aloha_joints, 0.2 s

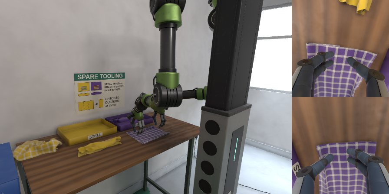R joints -26 -15 95 -23 -45 -143, 394 -103 890, 0 0 -100, -100 0 0, 30, tips 0 -24 145, 12 23 146, -12 24 147. L joints -26 -15 96 -23 -46 -142, 390 101 890, 0 0 -100, 100 0 0, 30, tips 0 24 145, 12 -23 146, -12 -23 146. Torso joints 839. Base. Camera -430 777 1344, 73 -66 -21, -66 -75 4
[-0.462, -0.270, 1.667, -0.410, -0.795, -2.480, 0.24, 0.000, 0.024, 0.145, 0.012, -0.023, 0.146, -0.012, -0.023, 0.146, -0.455, -0.265, 1.664, -0.409, -0.794, -2.490, 0.24, 0.000, -0.024, 0.145, 0.012, 0.023, 0.146, -0.012, 0.024, 0.147, 0.839, 0.000, 0.000, 0.000]

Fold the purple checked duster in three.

[-0.459, -0.270, 1.662, -0.410, -0.790, -2.480, 0.24, 0.000, 0.024, 0.145, 0.012, -0.023, 0.146, -0.012, -0.023, 0.146, -0.454, -0.268, 1.662, -0.411, -0.789, -2.487, 0.24, 0.000, -0.024, 0.145, 0.012, 0.023, 0.146, -0.012, 0.023, 0.147, 0.839, 0.000, 0.000, 0.000]
